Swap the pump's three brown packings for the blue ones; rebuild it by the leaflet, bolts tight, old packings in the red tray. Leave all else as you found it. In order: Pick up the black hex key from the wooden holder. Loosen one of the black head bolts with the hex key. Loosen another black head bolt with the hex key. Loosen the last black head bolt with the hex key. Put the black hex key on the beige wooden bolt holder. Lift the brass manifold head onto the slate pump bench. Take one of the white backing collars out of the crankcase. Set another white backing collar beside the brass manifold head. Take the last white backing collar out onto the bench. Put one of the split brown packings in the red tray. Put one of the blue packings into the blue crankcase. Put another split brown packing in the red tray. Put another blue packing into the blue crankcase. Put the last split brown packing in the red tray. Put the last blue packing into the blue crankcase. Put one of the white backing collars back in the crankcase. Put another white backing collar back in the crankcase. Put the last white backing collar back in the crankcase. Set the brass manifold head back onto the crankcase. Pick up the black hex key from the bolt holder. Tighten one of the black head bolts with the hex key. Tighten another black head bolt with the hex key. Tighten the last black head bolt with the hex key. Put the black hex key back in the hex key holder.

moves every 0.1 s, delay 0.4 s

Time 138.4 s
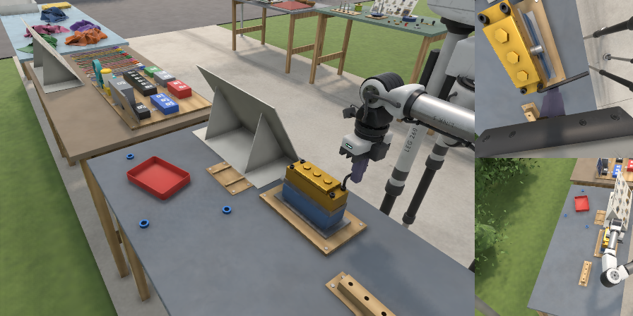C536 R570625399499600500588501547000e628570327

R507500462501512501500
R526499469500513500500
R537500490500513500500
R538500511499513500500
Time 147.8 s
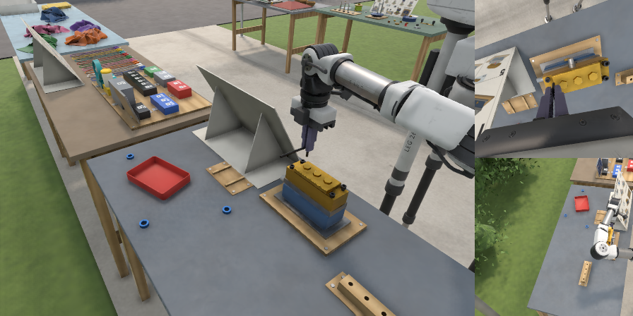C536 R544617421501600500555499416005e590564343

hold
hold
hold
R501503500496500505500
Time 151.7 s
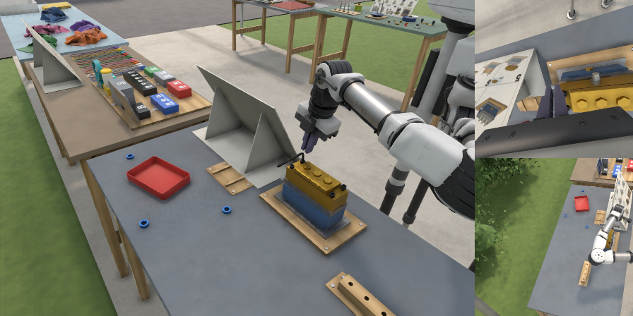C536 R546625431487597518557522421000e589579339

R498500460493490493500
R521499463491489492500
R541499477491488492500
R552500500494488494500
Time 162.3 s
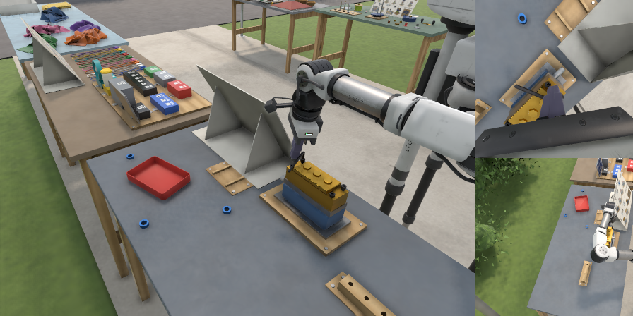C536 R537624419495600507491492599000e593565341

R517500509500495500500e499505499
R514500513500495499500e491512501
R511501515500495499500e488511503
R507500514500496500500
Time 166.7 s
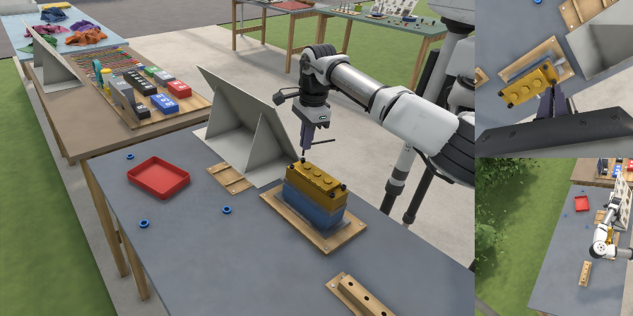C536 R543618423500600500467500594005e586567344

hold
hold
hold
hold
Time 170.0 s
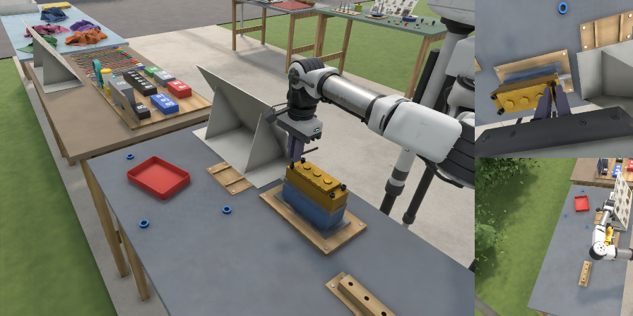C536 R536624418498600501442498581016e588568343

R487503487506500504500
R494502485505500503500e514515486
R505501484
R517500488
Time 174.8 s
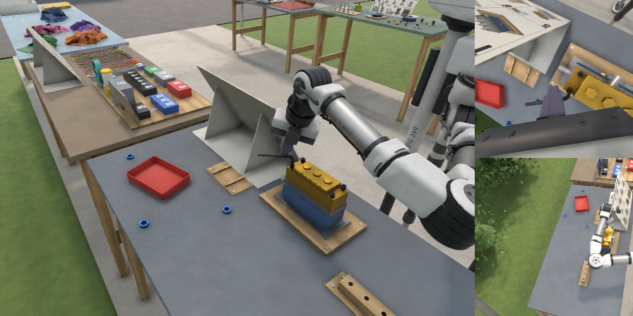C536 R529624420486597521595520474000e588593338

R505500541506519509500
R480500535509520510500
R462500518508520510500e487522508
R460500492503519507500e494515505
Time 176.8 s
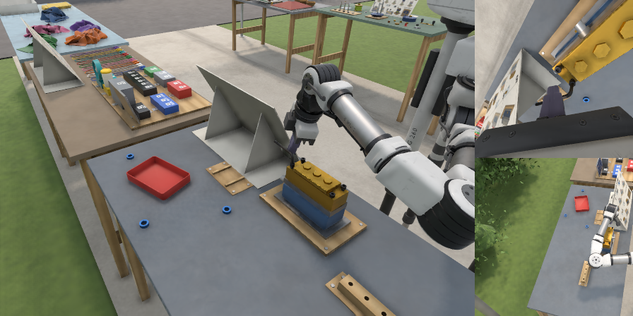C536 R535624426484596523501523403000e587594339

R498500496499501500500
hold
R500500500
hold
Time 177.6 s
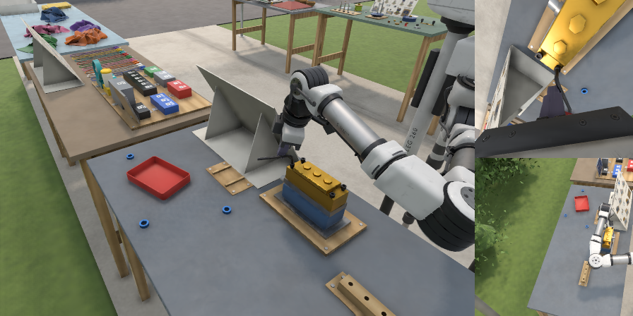C536 R528624421484596523491522403000e587595339

R509486497491500490500
R515492492484501482500e484451518
R515496490483501481500e488444519
R512497491486501485500e493453517
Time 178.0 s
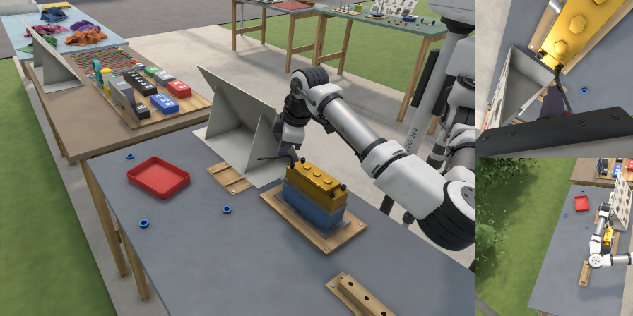C536 R528623422484596523491522403000e587594339

R507499495493500492500e497475510
R503500497497500497500
hold
R500500500
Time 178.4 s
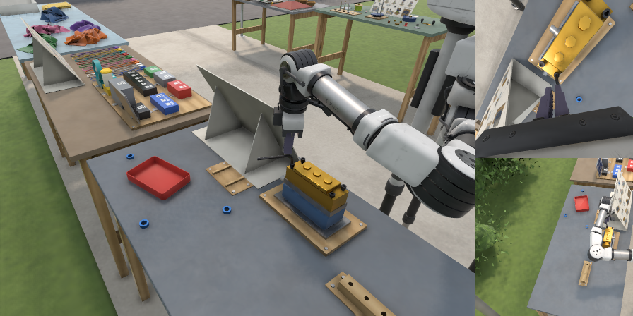C536 R532619419503600506493506400014e582578344

hold
hold
hold
R500505500501497499500
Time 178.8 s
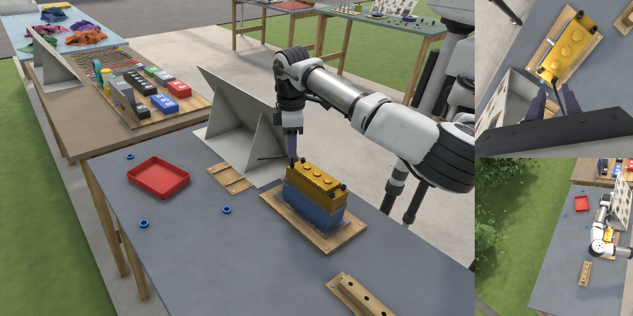C536 R534618418510599499493500400032e582572347

R499510500502494498500
R499512500503493498500
R499510500503494498468
R500506500
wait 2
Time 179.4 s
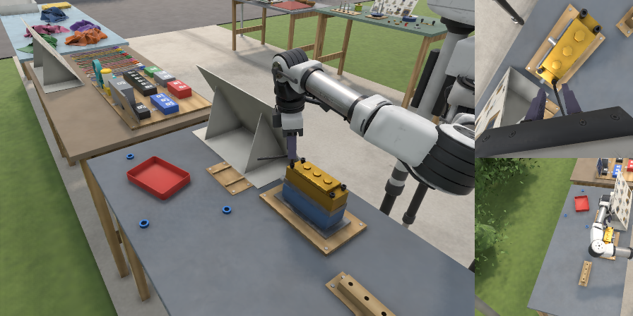C536 R534620418512599501496501400032e581573346

hold
hold
R500500500500500501500
R500500500499500504500
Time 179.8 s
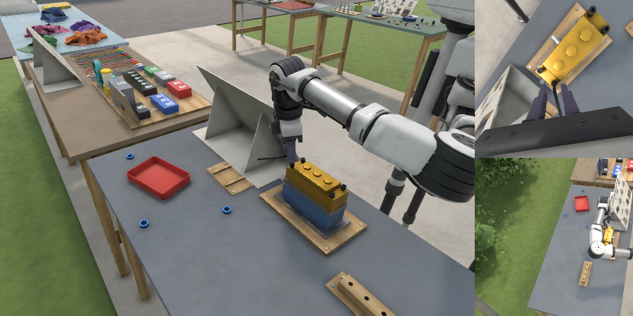C536 R534623418513599504502504400021e582575345

R501499501498500507500
R502498501497500509500
R502497501498500508500
R501493500499500505500
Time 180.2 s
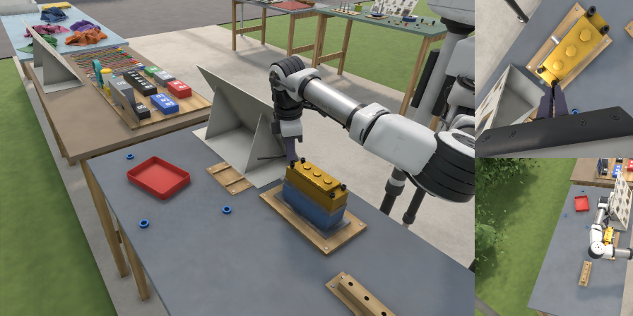C536 R534623418513599504502504400006e582575345

R501489499499499502500
R504487493499496501500
R510487486500492500500
R518492474500485500500
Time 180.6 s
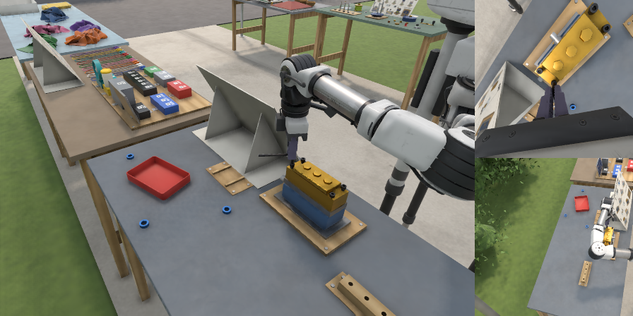C536 R535622418502600501501501400005e584573344

R523497465500479500500
R526501460500476500500
R527501459500476499500
R526501462500478499500
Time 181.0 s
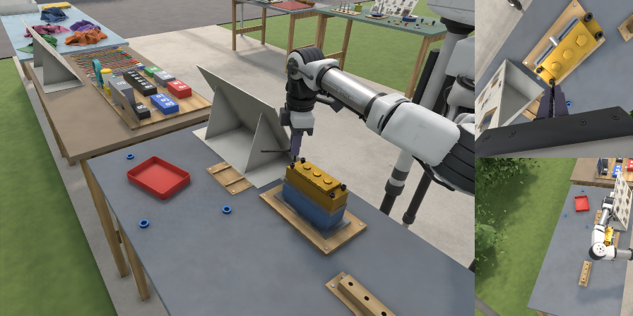C536 R537618416500600500507500400005e588570342

R523501466500480499500
R517501474500485500500
R512500482500489500500
R506500491
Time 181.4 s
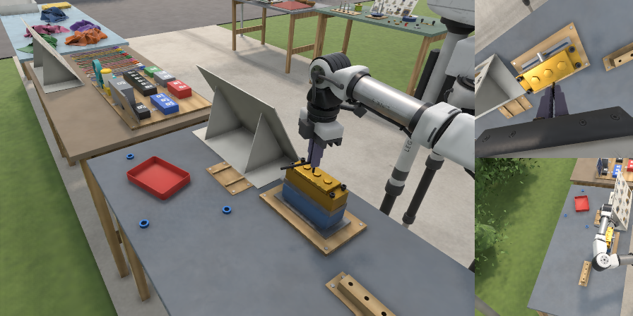C536 R547617401500600500537500407005e605570333

hold
hold
hold
hold
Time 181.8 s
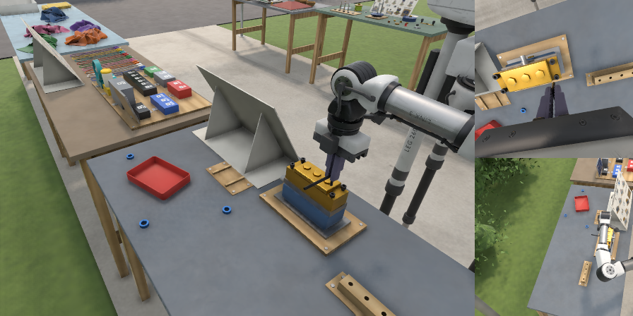C536 R554617390500600501557501418005e620570328

R501503501497500504500
R502506502493500509500
R504509502489500515500
R505510502488500518500
R505509502489500516500
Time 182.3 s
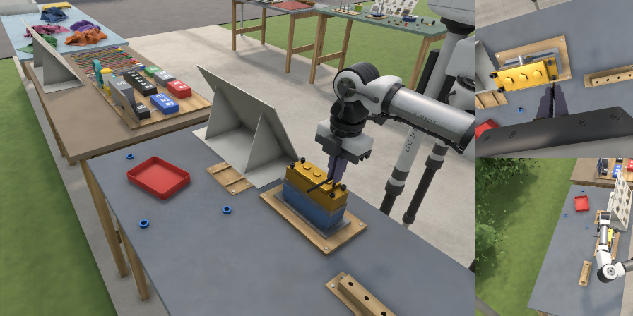C536 R555617389500600501558500419005e620570328

R503507502492500511500
R501506501496500506500
R500505501
R501503501500500500500
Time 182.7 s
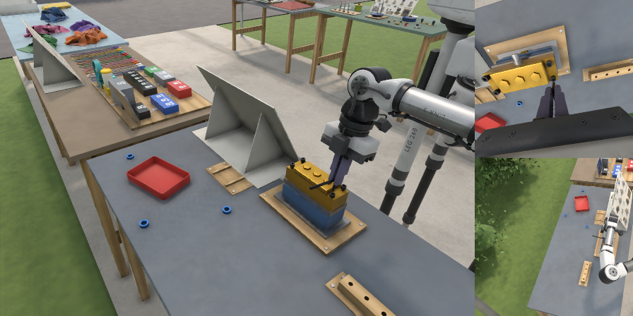C536 R556621389482598487558500419005e624568328

R502502501502500497500
R500502500506500491500
R498501498511500484500
R497502498514500481500
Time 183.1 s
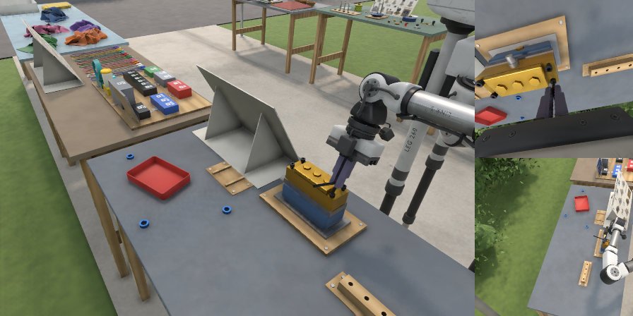C536 R557623390472594480558500419005e626566328

R496502498514500482500
R497502498509500488500
hold
hold
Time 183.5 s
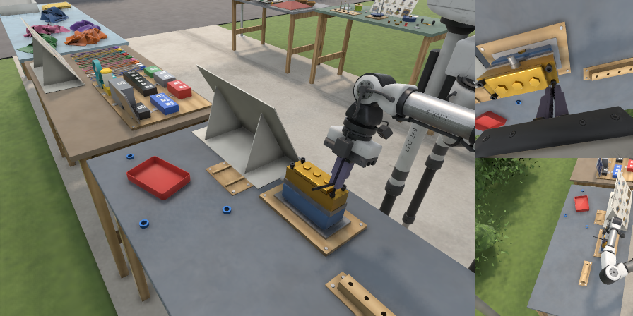C536 R557624390483598487558500419005e624568328

hold
hold
R500500500500500500511
hold
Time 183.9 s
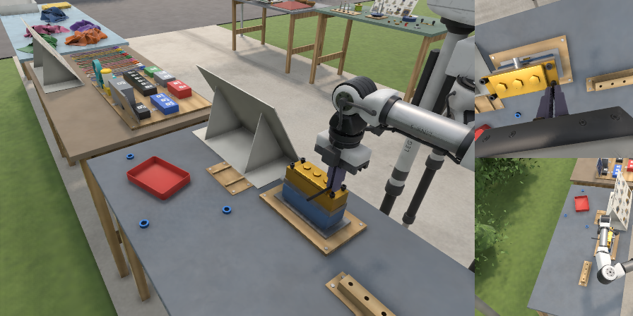C536 R555624389500600501559500419005e621573327

hold
hold
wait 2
R503500502
R509501506
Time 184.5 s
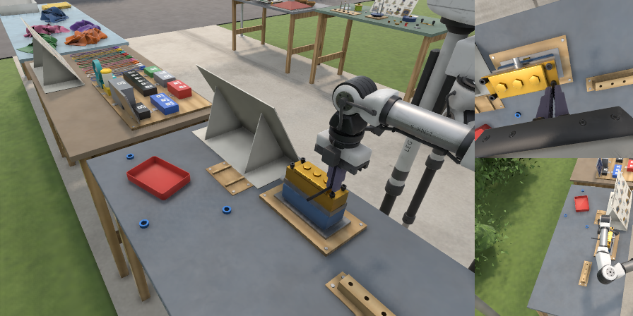C536 R555624389500600501559500419012e621572327

R513502510499500500484
R513503513
R506503515
R496502517
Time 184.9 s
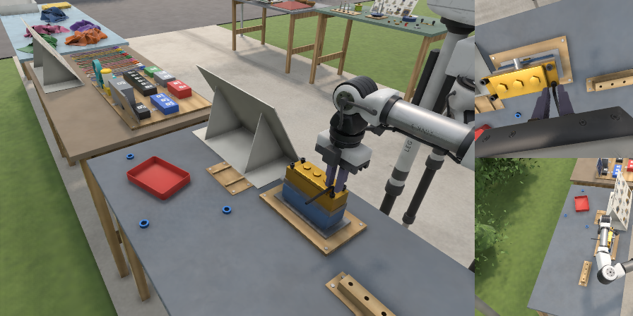C536 R556624390500600501559501419016e621572327

R484501513
R474500504
R468500491500499500500
R467500480500496500500
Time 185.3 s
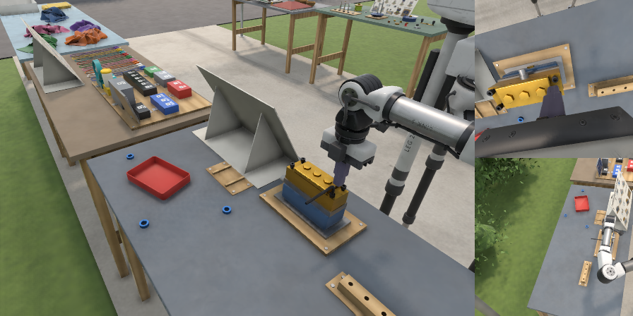C536 R560625395500600500559500419000e621571328

R479499469500494500500
R498499460500493500500
R522500463500492501500e544501489
R544500479500491501500
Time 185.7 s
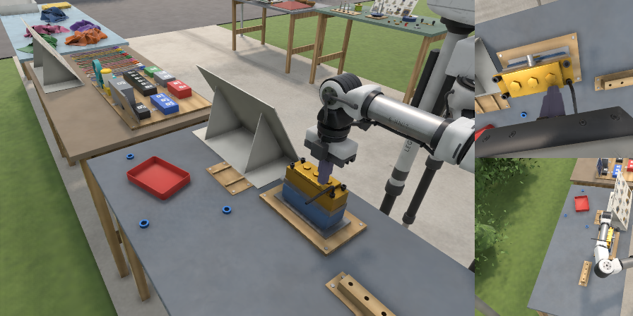C536 R549625395500600500559499420000e612571330

R549500504500491500500
R538499528500491500500
R514500542500491499500
R490500543500491499500
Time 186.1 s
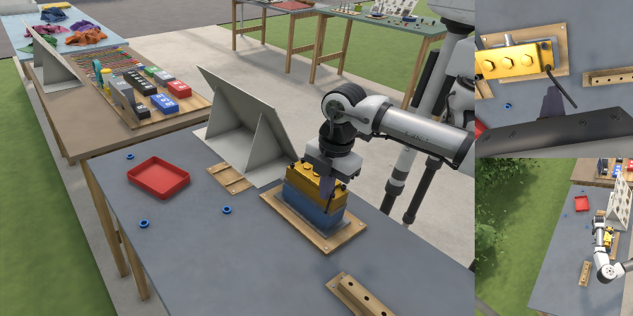C536 R551625381500600500568500426000e620572328

R471500528500490499500
R459499506500490500500
R465499482500490500500
R481500463500491500500
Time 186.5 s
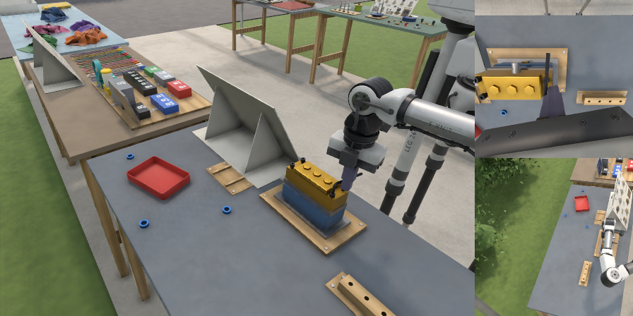C536 R563625392500600500576500435000e628569327

R505500460500491501500
R528500469500490501500
R539499491500490501500
R538499515500491500500
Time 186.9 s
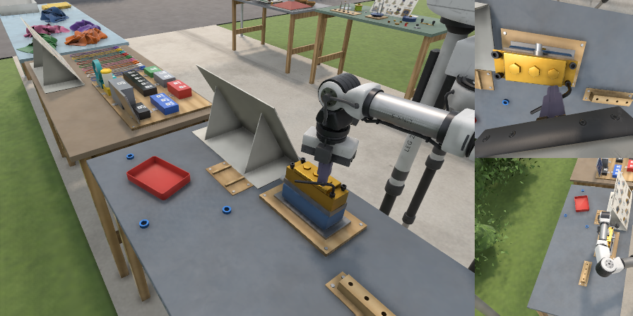C536 R549625392501600500585499447000e614566331

R522500534500491499500
R499500541500491499500e464498506
R476500533500490500500e451503507
R460500513500490500500
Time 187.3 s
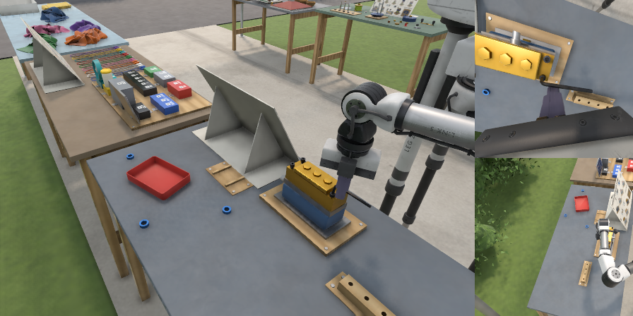C536 R560625383500600500591500459000e630567328

R462500489500490500500
R475500468501491500500
R497500460501491500500
R521500464500491501500
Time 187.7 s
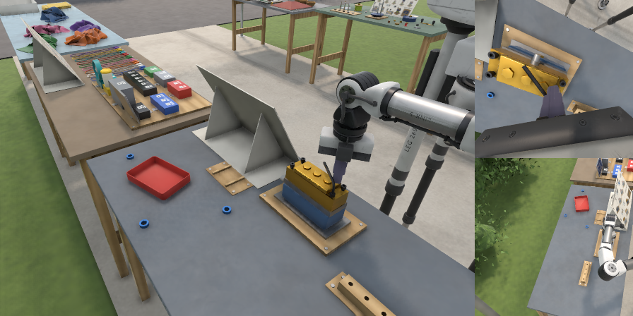C536 R557625397500600500596500471000e620565330

R536499484499491501500
R541499508499490500500
R528500528500490500500
R507500540500490500500e475494506
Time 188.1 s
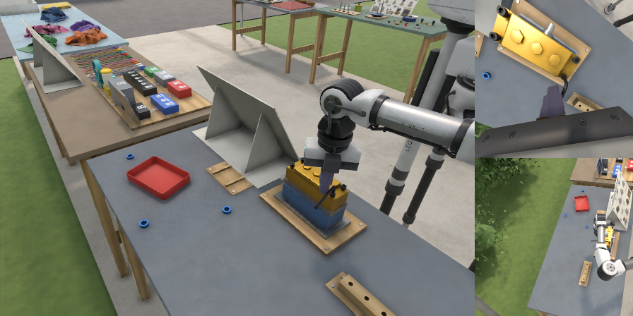C536 R550625385501600501599499484000e619567329

R483500536500491499500e453503506
R464500521500491499500e450504509
R460500497500490500500
R469500475500490500500
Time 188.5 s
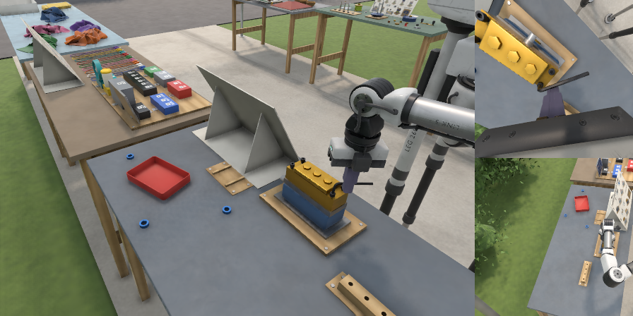C536 R563625389499600500600501498000e631565328

R489499462500491501500
R513500461501491501500
R532500476500490500500
R542500499500490500500
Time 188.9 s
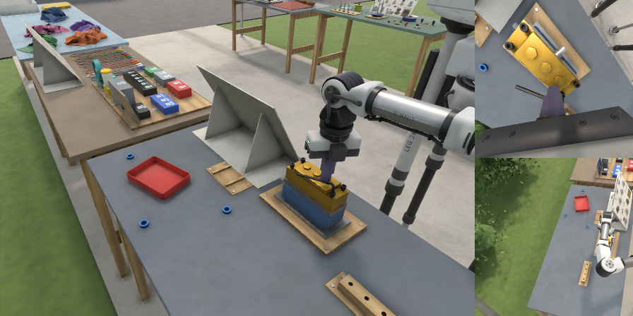C536 R551625395501600500599500512000e615565331

R533499522499491500500
R515499537500491500500
R491500539500491499500e458500506
R470500528500490499500e449507507
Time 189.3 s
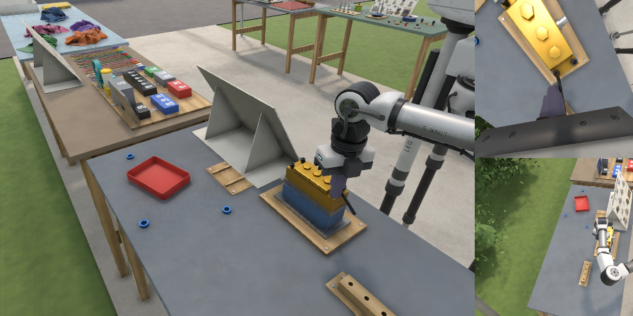C536 R557624382500600500597500525000e627567328

R460500506500490500500
R463500481500490500500
R482500465501491500500
R506500458501491501500
